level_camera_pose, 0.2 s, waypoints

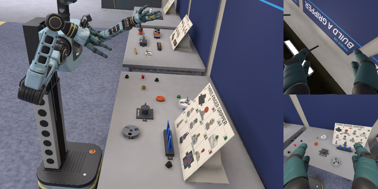R -142 371 1043, 83 49 27, 29 3 -96, 112, tips 19 -66 131, 19 66 131, -19 66 131, -19 -66 131. L 89 341 1654, 75 -52 -42, 63 37 68, 110, tips 19 63 131, 19 -63 131, -19 -63 131, -19 63 131. Base. Camera 837, 3 50 87, 100 -6 0
R465593511583549527529503404112t500500500i500500500m500500500r500500500 L522585663575448458563537568110t500500500i500500500m500500500r500500500 B500500500

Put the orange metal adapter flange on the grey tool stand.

L530597678591466475541582540110i500500501m500500501r500500501
